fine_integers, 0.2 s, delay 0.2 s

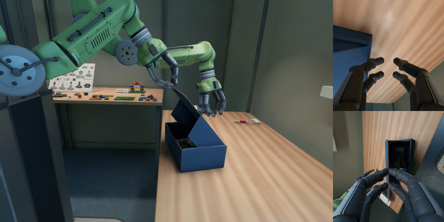R 409 38 280, 57 14 -81, -78 -20 -59, 0, tips 19 -6 147, 18 7 147, -18 5 146, -18 -8 146. L 601 181 134, 23 -15 -96, 88 46 14, 20, tips 18 18 147, 18 -18 147, -18 -18 147, -18 18 147. Base. Camera 401 -553 367, -1 95 -30, 100 2 2
40923,3766,28014,-20505,15959,-5252,0,1888,-577,14652,1842,677,14686,-1842,471,14633,-1842,-788,14633,60099,18077,13352,15066,24350,-61,1992,1813,1811,14698,1842,-1782,14676,-1842,-1820,14671,-1842,1830,14680,0,0,0

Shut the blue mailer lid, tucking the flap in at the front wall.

40931,3768,28002,-20478,15980,-5253,0,1889,-244,14497,1842,171,14485,-1842,-13,14403,-1842,-488,14433,61721,13940,13991,18778,23046,-632,1989,1813,1811,14702,1842,-1773,14680,-1842,-1882,14647,-1842,1837,14690,4,2,0
